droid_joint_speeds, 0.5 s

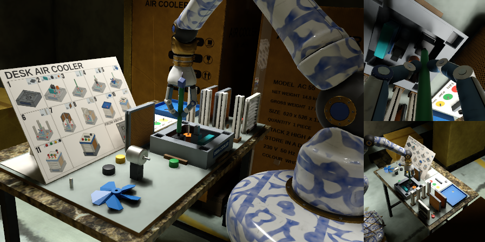R joints 17 41 -16 85 12 56 -36, 533 -249 141, 1 -2 -100, 100 0 1, 9, tips 0 -13 146, 11 6 146, -10 5 147. Torso joints 539. Base. Camera 45 583 437, 47 -82 -32, -85 -52 6

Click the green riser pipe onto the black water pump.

[0.00, 0.03, 0.01, 0.02, 0.01, -0.05, 0.00, 1.00, 0.000, 0.000, 0.000, -0.002, 0.000, 0.002, 0.000, 0.000, 0.000, 0.000, 0.000, 0.000, 0.000]
